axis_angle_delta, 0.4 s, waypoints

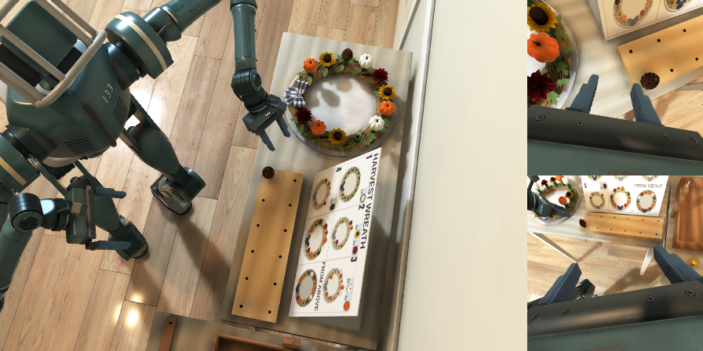R 356 -120 1127, 47 60 -65, 80 -59 3, 110. L 409 342 894, 57 -2 -82, -4 -100 0, 50. Base. Camera 854 -151 2336, -26 25 -93, 73 69 -2

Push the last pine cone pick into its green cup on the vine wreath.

right position: 0.0 0.0 0.0
left position: 3.0 -7.4 -1.0; rotation: -0.02 -0.03 -1.00 5.3
